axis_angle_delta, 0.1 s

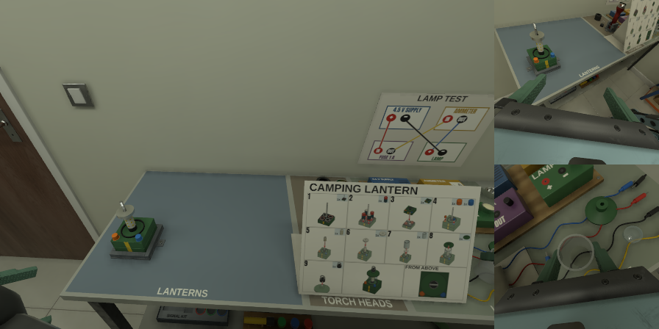R 667 -508 68, 61 -9 -78, -13 -99 1, 57. L 201 447 199, 76 -37 -53, -45 -89 -4, 110. Base. Camera 135 27 628, 77 25 -58, 31 -95 0

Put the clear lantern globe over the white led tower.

right position: -0.1 0.1 0.5; rotation: 0.00 -0.02 1.00 0.2; gripper: 5.3
